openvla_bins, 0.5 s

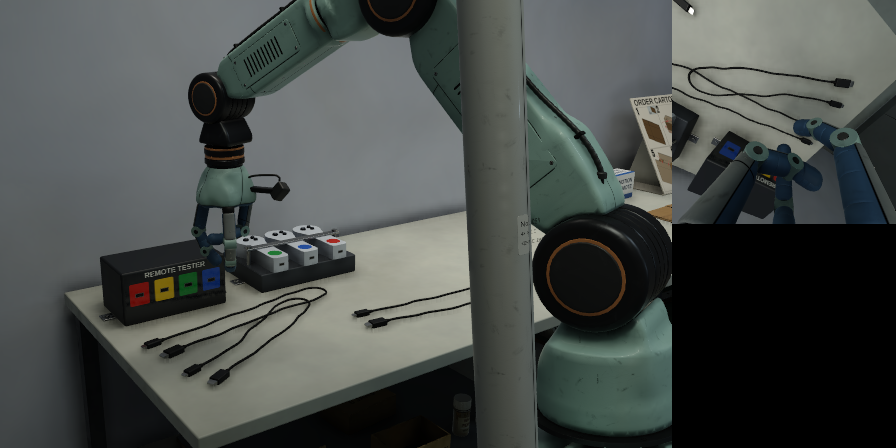R -167 53 1151, 0 96 28, -75 19 -64, 31, tips 0 28 103, 18 10 146, -18 10 146. Base. Camera 525, 1 -96 -29

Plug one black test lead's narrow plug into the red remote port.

52 186 132 127 113 124 54 128 128 128 128 128 128 128 128 128 128 128 128
